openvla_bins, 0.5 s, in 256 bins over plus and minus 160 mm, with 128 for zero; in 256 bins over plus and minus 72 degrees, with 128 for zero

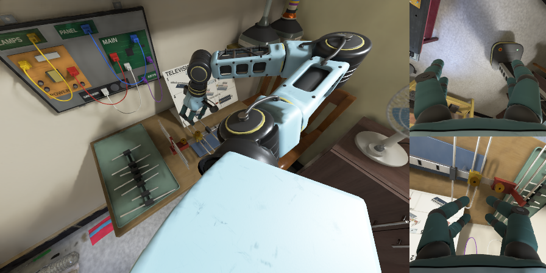R -47 -79 585, -16 52 84, -62 61 -50, 27, tips 18 -21 131, 19 22 131, -19 22 131, -19 -21 131. L -410 482 9, 0 62 79, 41 -72 56, 112, tips 19 66 131, 19 -66 131, -19 -66 131, -19 66 131. Base. Head -66 52. Camera 1416, 0 -62 -79

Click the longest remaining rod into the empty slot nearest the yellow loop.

63 185 79 128 104 95 61 128 128 128 128 128 128 128 128 128 128 128 128 128 128 128 128 128 128 255 128 128 128 128 128 128 128 128 128 128 128 128 128 128 128 128 128
